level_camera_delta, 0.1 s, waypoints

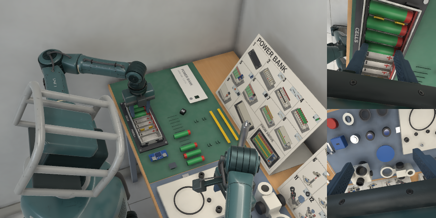R 153 855 414, 0 100 0, -36 0 93, 110. L -100 1085 923, 0 100 1, 93 -1 36, 49. Base. Camera 1125, -1 76 65, 100 1 0

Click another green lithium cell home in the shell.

R500500501500500500500 L501496499500500500500 B500499500
